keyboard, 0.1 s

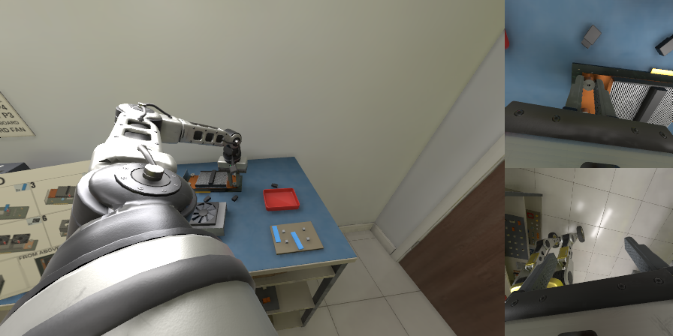R 394 217 -257, 0 100 0, 54 0 -84, 110. L -77 475 555, 0 100 0, -100 0 9, 18. Base. Head 57 36. Camera 1359, 0 58 81, 100 0 0

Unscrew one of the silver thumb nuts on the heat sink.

L> q13 x18
